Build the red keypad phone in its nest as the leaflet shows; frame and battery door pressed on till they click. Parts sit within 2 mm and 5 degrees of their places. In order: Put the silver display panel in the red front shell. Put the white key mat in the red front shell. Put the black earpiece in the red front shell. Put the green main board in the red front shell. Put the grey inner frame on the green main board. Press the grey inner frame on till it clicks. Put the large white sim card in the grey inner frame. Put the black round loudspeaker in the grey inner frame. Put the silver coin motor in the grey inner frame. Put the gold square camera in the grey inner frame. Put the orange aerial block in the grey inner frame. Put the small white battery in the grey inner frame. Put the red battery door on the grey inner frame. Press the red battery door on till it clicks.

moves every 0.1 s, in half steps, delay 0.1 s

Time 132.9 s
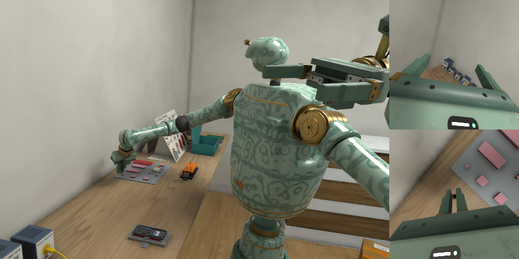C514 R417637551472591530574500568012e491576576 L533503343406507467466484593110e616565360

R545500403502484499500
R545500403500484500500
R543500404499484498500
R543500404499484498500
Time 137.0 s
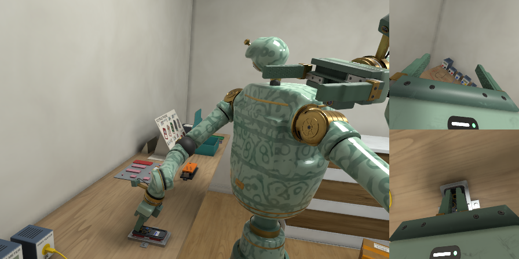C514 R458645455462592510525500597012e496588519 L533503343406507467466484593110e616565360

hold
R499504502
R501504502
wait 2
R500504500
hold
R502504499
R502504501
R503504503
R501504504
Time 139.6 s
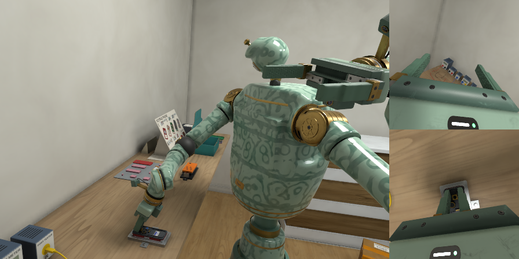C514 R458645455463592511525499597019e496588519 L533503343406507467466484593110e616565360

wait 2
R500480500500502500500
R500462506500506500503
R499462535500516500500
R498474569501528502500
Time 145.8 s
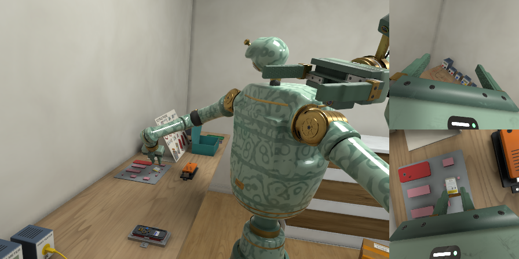C514 R457636586510585552598500481030e508573599 L533503343406507467466484593110e616565360

R501500394500466500500
R501498394500464500500
R501498394498464501500
R501498394498466501500e482536449
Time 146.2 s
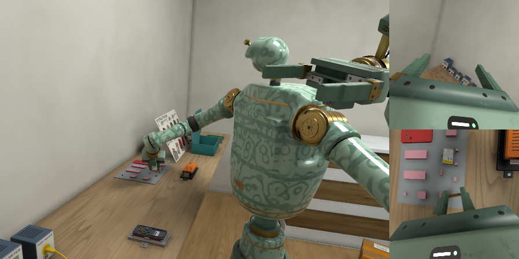C514 R457636566497585553600500505030e505578592 L533503343406507467466484593110e616565360

R503500394500466500500e481534443
R503500394500464500500e470518444
R501498394500464500500e464504443
R501498394498466501500e465504439
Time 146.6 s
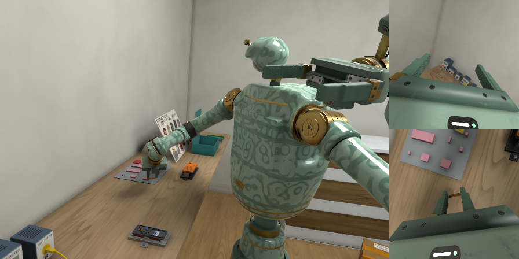C514 R457636539481585550594500535030e497584577 L533503343406507467466484593110e616565360

R503500394498466501500e468502436
R505500393500464500500e471502431
R502498392500464500500
R502498392498466501500
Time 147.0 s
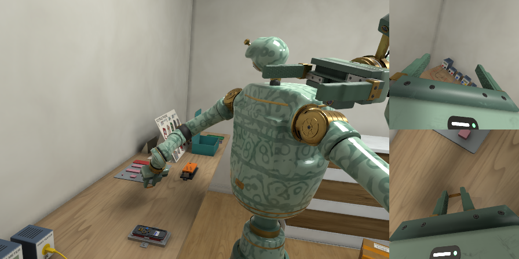C514 R457636515469585543581500558030e491585561 L533503343406507467466484593110e616565360

R502498392498466501500
R502498392498464501500
R504498391498464501500
R504498391498464501500
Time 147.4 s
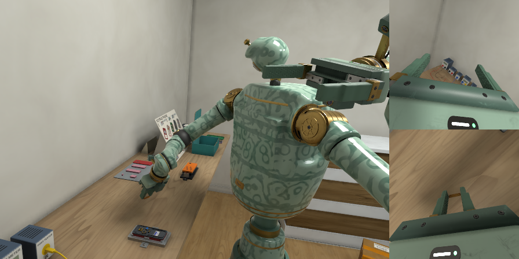C514 R457636491459585533563500578030e491588544 L533503343406507467466484593110e616565360

R504498391498464501500
R504500391498464501500
R504500391498464501500e510494427
R504506400498466501500
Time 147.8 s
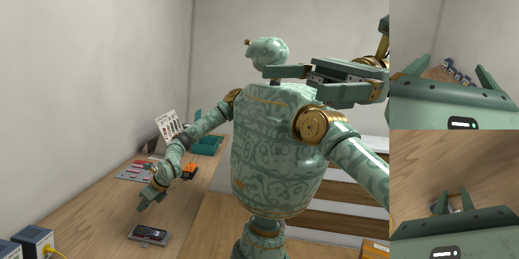C514 R458636467451585521540500592030e492586527 L533503343406507467466484593110e616565360

R504514416498468501500
R502526452498478501500
R500534485
R499526502498498501500
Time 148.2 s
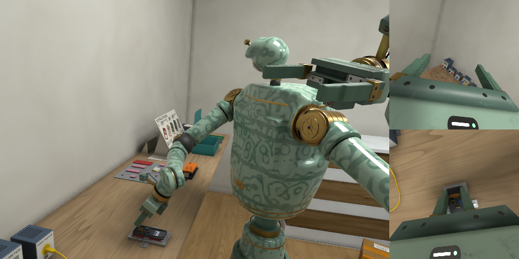C514 R458641455448585513525500597030e494585519 L533503343406507467466484593110e616565360

hold
R501500502
hold
hold
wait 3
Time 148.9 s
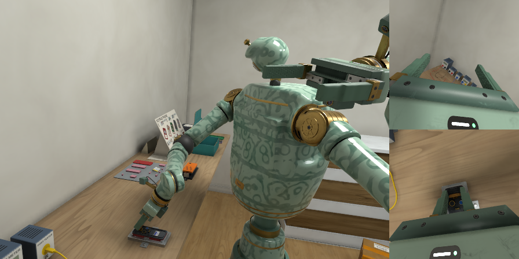C514 R458642455448585512524501597030e494586520 L533503343406507467466484593110e616565360

R490504503
R482508503502500499500
R484506502
R492504502
R499506502
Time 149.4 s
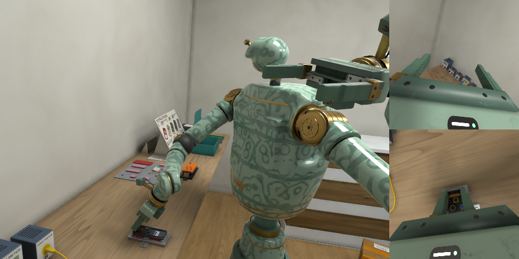C514 R455644456448585513525500597030e493585519 L533503343406507467466484593110e616565360

R501508502
R500504500
hold
hold
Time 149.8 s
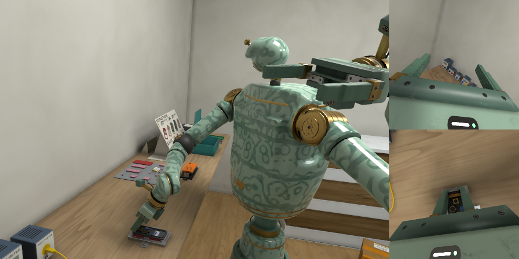C514 R455645456448585513524500597030e494585519 L533503343406507467466484593110e616565360

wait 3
R500500500500502500510
R500500500500502500507
hold
R500500500
hold
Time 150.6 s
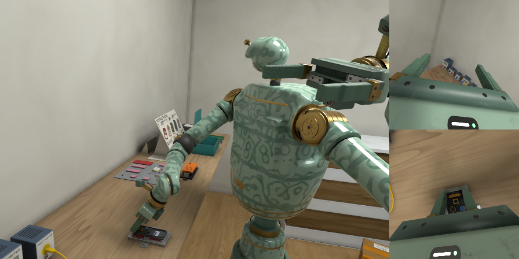C514 R455645456448585514525500597037e494585519 L533503343406507467466484593110e616565360

hold
R500478500
R499458504500500500503
R499460533
R500472568499500498500
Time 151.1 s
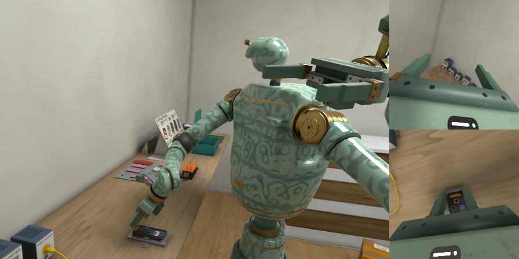C514 R455638458448585514525500597040e492585522 L533503343406507467466484593110e616565360

R501486591499500496500
R500496601499500496504
R499500606499500496500
R499502606499502496500
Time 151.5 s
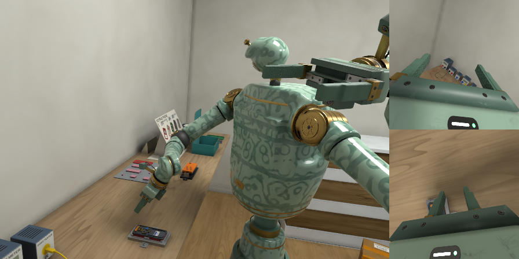C514 R455636479450586512525501597044e489586545 L533503343406507467467484593110e616565360

R502502607501502496500
R502500607501500496504
R501502605499500496500
R499502606499502496500
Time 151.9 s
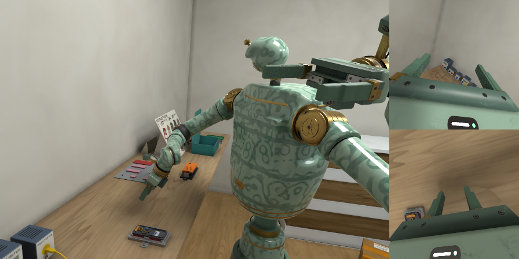C514 R455636502453587511525501597048e491582567 L533503343406507467467484593110e616565360

R501502605499502496500
R501500603499500496505
R501500603499500496500
R501500603499500496500
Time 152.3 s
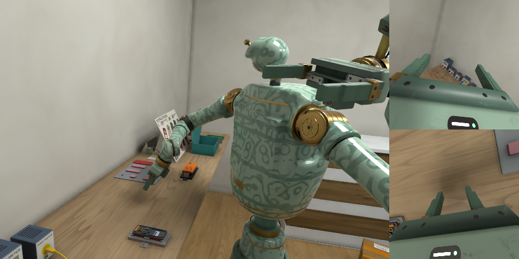C514 R456637525455589510525502597053e498573588 L533503343406507467467484593110e616565360

R501502603499500496500
R499500604499502496504
R499500604499502496500
R501500603499500496500
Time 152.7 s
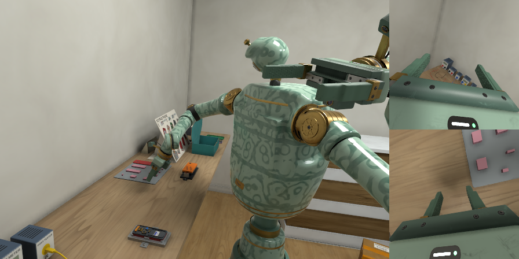C514 R456637548458590510526502597057e507561604 L533503343406507467466484593110e616565360

R503500603499500496500
R501500603499500496505
R501500603499500496500
R501500603499502496500
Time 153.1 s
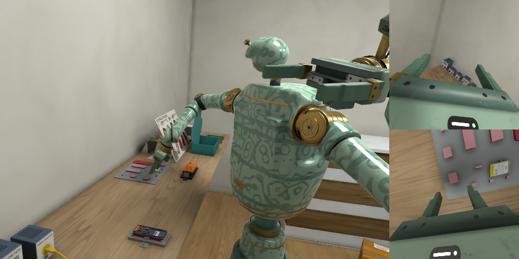C514 R456637571460591509526502597062e516547613 L533503343406507467466484593110e616565360

R501500603499502496500
R500500599499500496504
R500506593
R501514581498500499500
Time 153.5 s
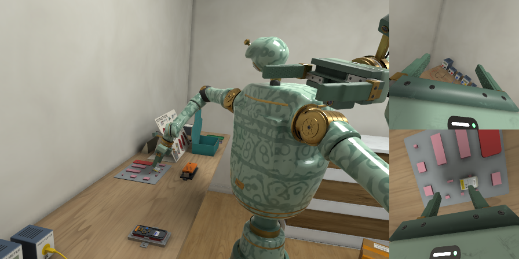C514 R456637593462592508526502597066e522538616 L533503343406507467466484593110e616565360

R502526547
R500532515
R500524500
hold
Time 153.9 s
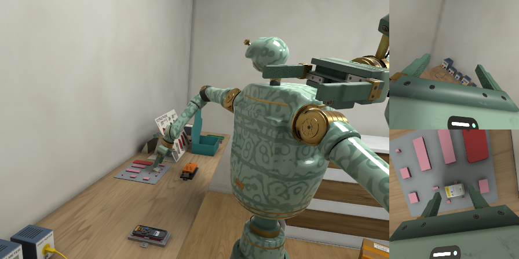C514 R456643599463593507526503597066e521539616 L533503343406507467466484593110e616565360

hold
hold
hold
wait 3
R498512501502502501500
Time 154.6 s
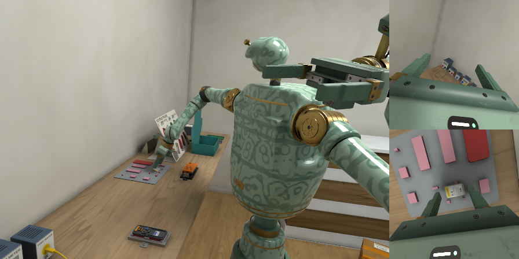C514 R456643599463593507526503596066e521539615 L533503343406507467466484593110e616565360

R496522499507502502500
R494524502
R494522502
R498512501
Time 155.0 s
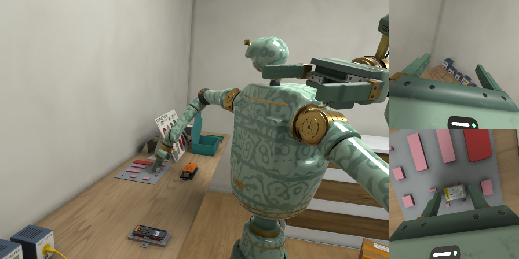C514 R455648599462592511527500596066e519544614 L533503343406507467466484593110e616565360

hold
hold
R500500500500500500482
hold
hold
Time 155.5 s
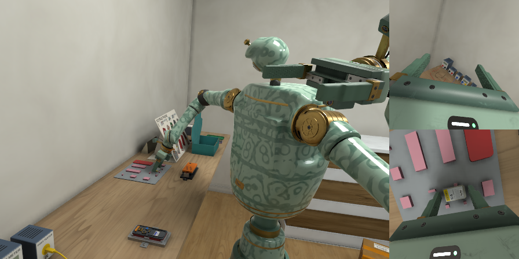C514 R455649599462592511527500596050e519544614 L533503343406507467466484593110e616565360

hold
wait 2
R506478498500502500500
R511454495500504500500
R510444477499514498500
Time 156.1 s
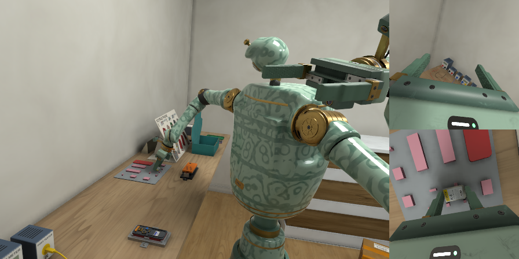C514 R456644599462592511528500596051e520541615 L533503343406507467466484593110e616565360

R512450451497526497500
R512470422497530495500
R514490403497530495500
R513500395497530495500
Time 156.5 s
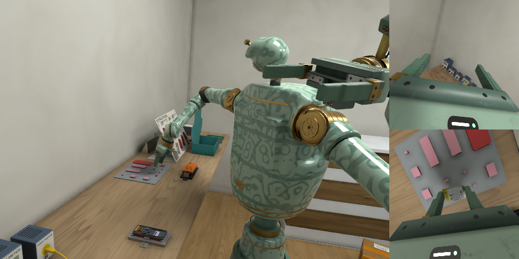C514 R458637586467593516545501589051e520540615 L533503343406507467466484593110e616565360

R513500395497530495500
R515500394497530495500e450562460
R515500394497532497500
R513498395497532497500
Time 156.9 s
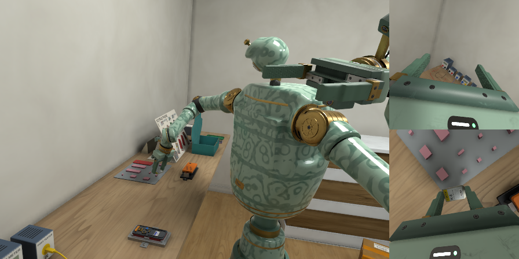C514 R461637559475595520567502574051e508557606 L533503343406507467466484593110e616565360

R515500394497530495500
R515500394497530497500
R515500394497530497500
R515500394497530497500
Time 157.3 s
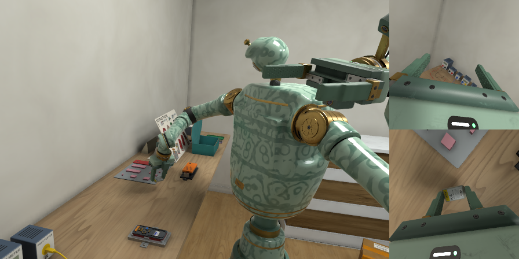C514 R465637536483596523582501557051e497569590 L533503343406507467466484593110e616565360

R515500394495532497500
R515500394495532497500
R515500394495530497500
R515500393496530499500
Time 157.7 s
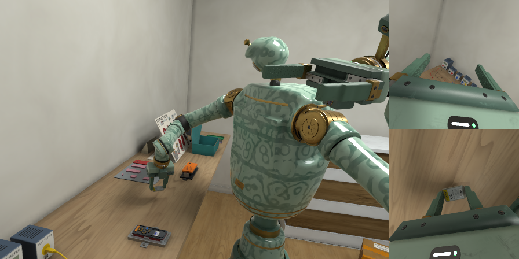C514 R468637512491597523593501536051e488576570 L533503343406507467466484593110e616565360

R515498393494530500500
R515498393494530500500
R515498393494532500500
R515500393494532500500
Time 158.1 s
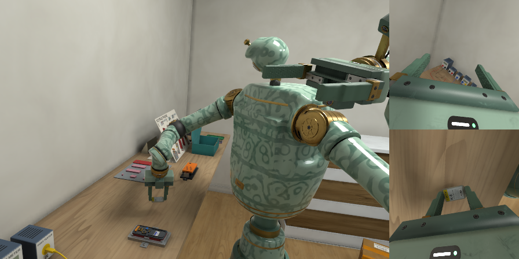C514 R471638488496598521599501512051e484577548 L533503343406507467466484593110e616565360

R515500393494530500500
R515498393494530500500
R513498393494530500500
R512502397492530500500
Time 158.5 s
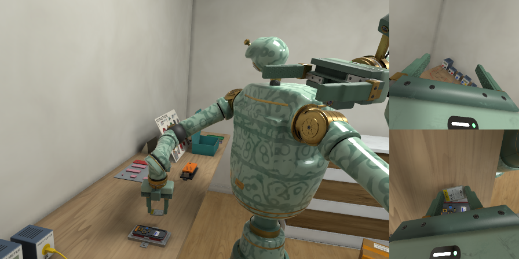C514 R474638464501598518599501489051e485576525 L533503343406507467466484593110e616565360

R513506408492526500500
R508522444496518501500
R502534483
R498526501496502501500
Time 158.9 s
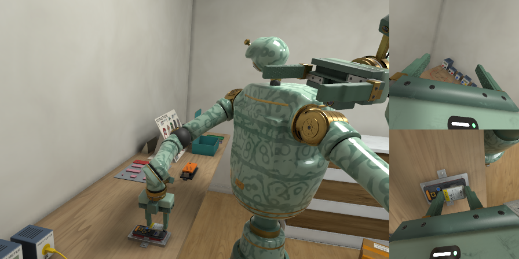C514 R476642451503599515597500475051e491577512 L533503343406507467466484593110e616565360

hold
hold
hold
hold
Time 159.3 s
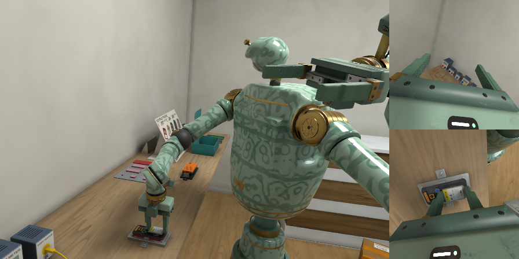C514 R475643451503599513597500475051e491578513 L533503343406507467466484593110e616565360

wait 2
R502504501502500501500
R504508501
R502510501
R501510502
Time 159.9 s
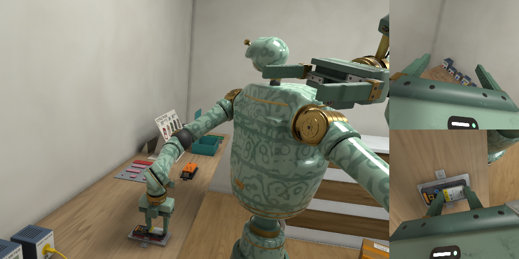C514 R476644451503599514597501475051e492578513 L533503343406507467466484593110e616565360

hold
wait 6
R502500499
hold
hold
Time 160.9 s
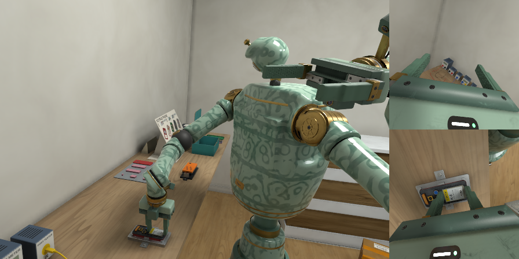C514 R476645451502599514597501475051e492579513 L533503343406507467466484593110e616565360

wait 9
R502500499500500500507
hold
hold
R501500502
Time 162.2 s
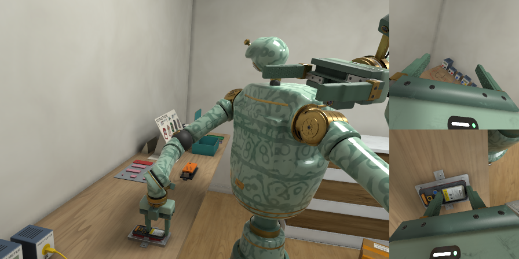C514 R476645451502599514597501475058e492579512 L533503343406507467466484593110e616565360

hold
hold
R501478502500498500500
R498458507502496499500
R489460536504488499500
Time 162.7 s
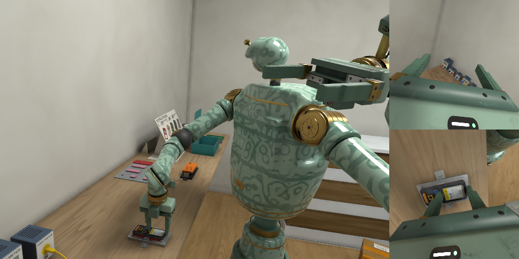C514 R476641452502599515597501476058e490577514 L533503343406507467466484593110e616565360

R481474569506478500500
R477486591506474500500
R475496602506474500500e480506588
R475500606508474500500e487508590
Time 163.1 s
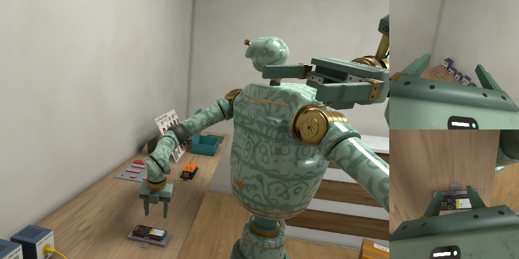C514 R471637470499598519600503494058e485577530 L533503343406507467467484593110e616565360

R472500605508476500503
R472502605508476500500
R472502605508474500500
R474500604508474500500
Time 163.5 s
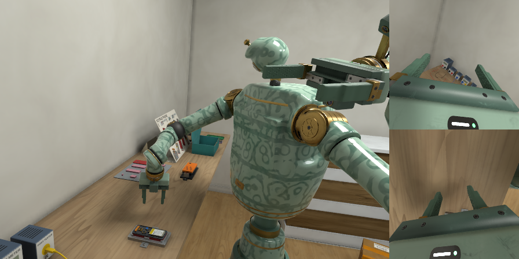C514 R465637493494597523599503513061e483576550 L533503343406507467466484593110e616565360

R473500602507474502500
R473500602507476502500
R473498602509476502500
R473500602508474500500
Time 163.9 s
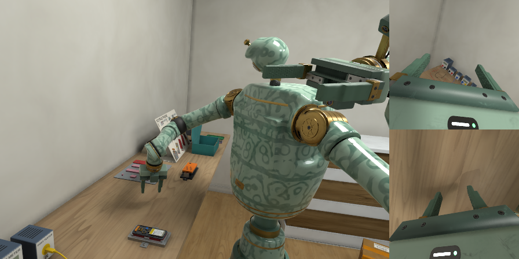C514 R460637515488596527595503533061e487574569 L533503343406507467467484593110e616565360

R471500601507474502500
R473500600505476503500
R473498600505476503503
R473500600507474504500
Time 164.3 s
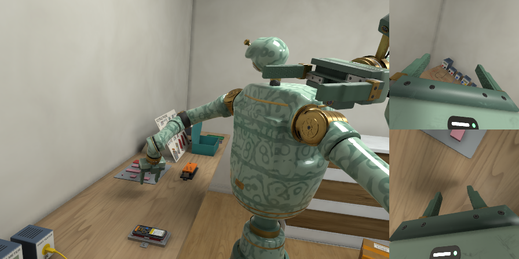C514 R453637538481594528586502550062e494569586 L533503343406507467467484593110e616565360

R473500600507474504500
R473500600505476505500
R471498601503476505500
R471498601505474505500
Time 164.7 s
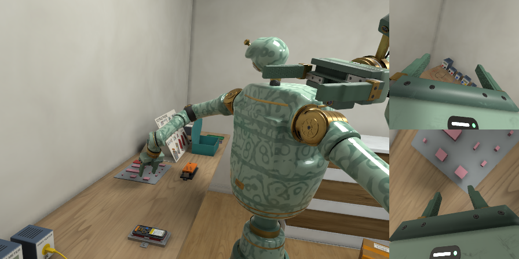C514 R447637560473592528575502566064e502562599 L533503343406507467466484593110e616565360

R473498600505474505500
R472498598503474505500
R472500598503474505500
R472500598504476507500
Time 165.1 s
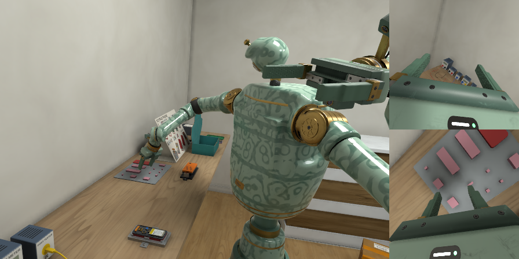C514 R441637582465590525561502580064e510553608 L533503343406507467466484593110e616565360

R472498598504476507500
R472498598503474505500
R472498598503474505500
R472498598504474507500
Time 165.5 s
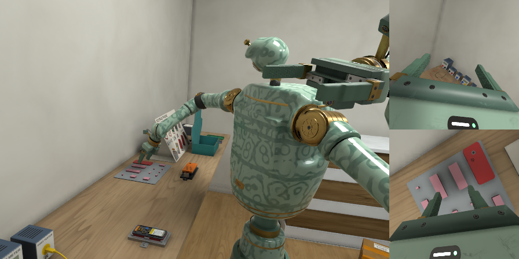C514 R435637604457588520544502590064e515548612 L533503343406507467466484593110e616565360

R474500596504474507500
R478510587503474505500
R480520572503476505500
R486530541503486505500
